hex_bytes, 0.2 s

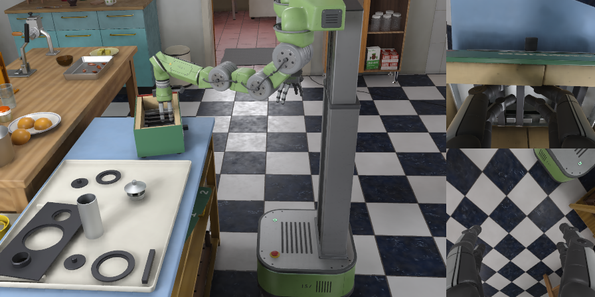R 309 1032 2370, 0 100 0, -76 0 -65, 126, tips 18 -74 147, 18 74 147, -18 74 147, -18 -74 147. L -295 889 1886, -1 100 0, 13 0 -99, 16, tips 18 16 146, 18 -16 146, -18 -16 146, -18 16 145. Base. Camera 1756, -3 49 87, 100 5 0

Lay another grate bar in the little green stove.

8008008008008008000008008008008008008008008008008008008007FF7FE7E1800800800DD58008008008007F27FE8007EC807800813807800800800
